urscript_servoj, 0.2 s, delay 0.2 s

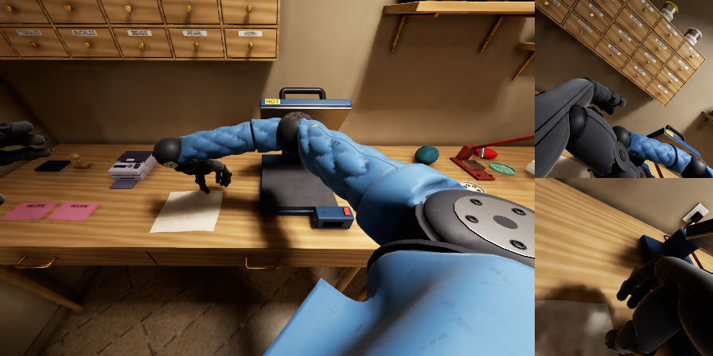R joints 96 28 -96 79 -121 105 -51, 629 -263 65, 0 0 -100, 19 -98 0, 41, tips 17 18 123, 26 75 124, 6 75 125, -15 75 121. L joints 56 22 -18 110 90 -60 52, 521 36 366, -34 -93 -15, -91 37 -18, 96, tips 17 13 122, 29 -106 124, 6 -107 125, -18 -107 121. Torso joints 252. Camera 161 -60 503, 54 -54 -65, -70 -71 0
servoj([1.6724, 0.4888, -1.6801, 1.3858, -2.1046, 1.8374, -0.8849]) # right
rq_move(147) # right
set_thumb([0.017, 0.018, 0.123]) # right
set_index([0.026, 0.075, 0.124]) # right
set_middle([0.006, 0.075, 0.125]) # right
set_ring([-0.015, 0.075, 0.121]) # right
servoj([0.9696, 0.3876, -0.3104, 1.9153, 1.5746, -1.0425, 0.9049]) # left
rq_move(0) # left
set_thumb([0.017, 0.013, 0.122]) # left
set_index([0.029, -0.106, 0.124]) # left
set_middle([0.006, -0.107, 0.125]) # left
set_ring([-0.018, -0.107, 0.121]) # left
set_torso([0.252])

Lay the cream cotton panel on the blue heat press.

servoj([1.6594, 0.4602, -1.6836, 1.3494, -2.1101, 1.8253, -0.8855]) # right
set_middle([0.006, 0.076, 0.124]) # right
servoj([0.9700, 0.3873, -0.3104, 1.9144, 1.5751, -1.0428, 0.9044]) # left
